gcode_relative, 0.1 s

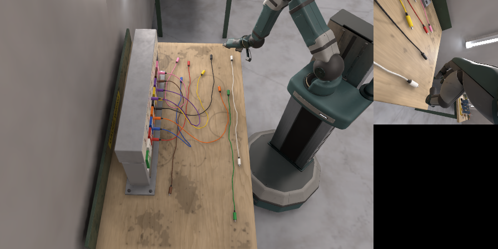R 9 -528 71, -42 -28 -87, 46 -89 6, 15, tips 17 25 106, 17 68 108, 6 43 74. Base. Camera 1082 281 1340, -36 -40 -84, -74 67 0

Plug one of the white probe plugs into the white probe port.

G91 G1 X1.7 Y0.8 Z-4.7 A-0.1 B1.6 C1.7 S15.3
